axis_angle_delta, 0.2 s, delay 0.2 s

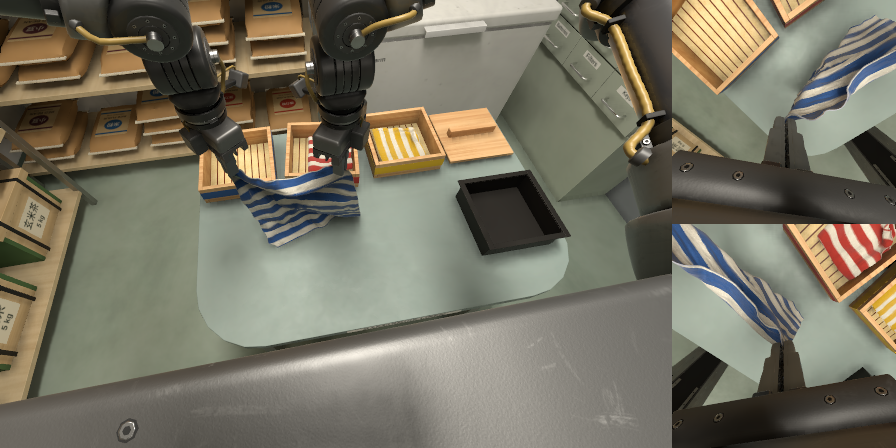R 489 -89 229, 1 0 -100, 81 -58 1, 3. L 519 114 235, 0 0 -100, -80 -60 0, 2. Camera 115 -12 686, 48 -9 -87, -18 -98 0

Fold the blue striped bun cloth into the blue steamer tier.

right position: 2.8 -1.0 2.9; rotation: 0.01 0.00 -1.00 6.0; gripper: 0.0
left position: 0.8 -0.7 2.6; rotation: -0.01 0.00 1.00 5.0; gripper: 0.0
